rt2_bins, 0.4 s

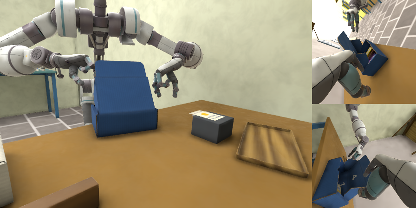R 531 -110 195, 80 28 -53, 4 85 52, 27, tips 21 25 153, 22 90 154, 9 55 93. L 626 213 134, 47 -7 -88, -1 100 -8, 38, tips 21 -18 153, 21 -97 155, 9 -54 93. Base. Camera 1323 -150 276, -89 40 -24, 40 92 4

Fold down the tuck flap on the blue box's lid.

0 124 127 151 166 144 117 198 128 128 128 128 128 128 128 128 128 178 116 122 134 179 127 173 128 128 128 128 128 128 128 128 128 128 128 128
